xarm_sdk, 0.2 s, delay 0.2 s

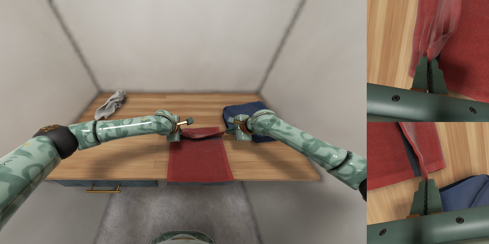R 553 -232 886, 50 27 -82, 86 0 52, 2. L 549 17 885, 49 -27 -83, -86 -1 -50, 5. Base. Head 0 46. Camera 149 0 1369, 70 0 -72, 0 -100 0
right.set_servo_cartesian([553.1, -232.0, 886.1, 147.9, -13.7, 98.2])
right.set_gripper_position(17)
left.set_servo_cartesian([548.5, 17.2, 885.1, -148.7, -13.7, -97.7])
left.set_gripper_position(39)
base.move(0.0, 0.0, 0.0)
head.move(0.0, 45.8)

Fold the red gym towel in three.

right.set_servo_cartesian([530.4, -231.2, 864.1, 146.8, -13.4, 98.3])
right.set_gripper_position(0)
left.set_servo_cartesian([525.3, 17.2, 862.4, -148.1, -13.2, -97.8])
left.set_gripper_position(22)
